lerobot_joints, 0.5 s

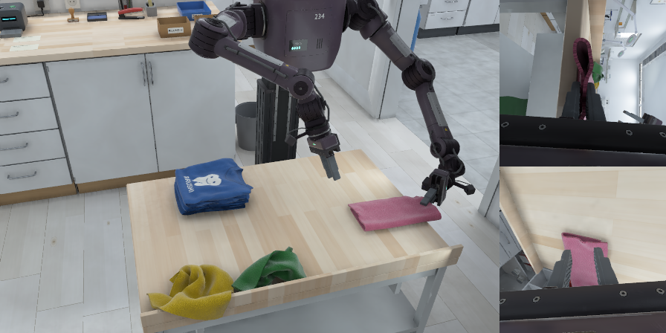R joints 102 35 -116 101 -45 -10 61, 574 -74 935, 41 26 -88, -91 0 -42, 30. L joints 41 39 -71 44 1 55 -43, 641 221 812, 54 -83 -13, 0 -16 99, 7. Torso joints 742. Base. Camera 1559 -629 1713, -79 24 -56, 28 96 2
{"right_j1.pos": 101.7, "right_j2.pos": 34.8, "right_j3.pos": -116.1, "right_j4.pos": 100.7, "right_j5.pos": -44.9, "right_j6.pos": -9.9, "right_j7.pos": 60.5, "right_grip.pos": 27, "left_j1.pos": 40.8, "left_j2.pos": 38.6, "left_j3.pos": -71.5, "left_j4.pos": 44.0, "left_j5.pos": 1.4, "left_j6.pos": 55.4, "left_j7.pos": -43.0, "left_grip.pos": 7, "t1.pos": 742.1, "forward.pos": 0.0, "left.pos": 0.0, "turn_left.pos": 0.0}

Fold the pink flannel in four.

{"right_j1.pos": 102.3, "right_j2.pos": 35.9, "right_j3.pos": -115.9, "right_j4.pos": 100.4, "right_j5.pos": -45.1, "right_j6.pos": -8.9, "right_j7.pos": 59.5, "right_grip.pos": 27, "left_j1.pos": 47.4, "left_j2.pos": 50.0, "left_j3.pos": -78.5, "left_j4.pos": 58.4, "left_j5.pos": -3.6, "left_j6.pos": 43.8, "left_j7.pos": -46.1, "left_grip.pos": 7, "t1.pos": 742.1, "forward.pos": 0.1, "left.pos": 0.0, "turn_left.pos": 0.0}
